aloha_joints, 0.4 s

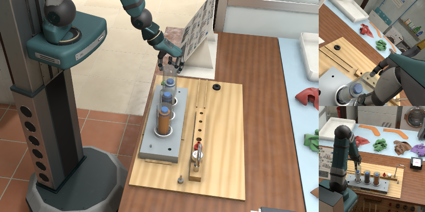R joints -13 15 140 -12 0, 466 107 223, 0 0 -100, 98 22 0, 35, tips 15 10 124, 16 77 125, 6 45 63. Torso joints 776. Base. Camera 923 -1009 1096, -31 68 -66, 90 43 3
[-0.222, 0.260, 2.445, -0.205, -0.003, 0.37, 0.015, 0.010, 0.124, 0.016, 0.077, 0.125, 0.006, 0.045, 0.063, 0.776, 0.000, 0.000, 0.000]

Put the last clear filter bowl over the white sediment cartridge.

[-0.220, 0.388, 2.445, -0.335, -0.004, 0.21, 0.016, 0.026, 0.123, 0.017, 0.061, 0.122, 0.006, 0.045, 0.062, 0.776, 0.000, 0.000, 0.000]
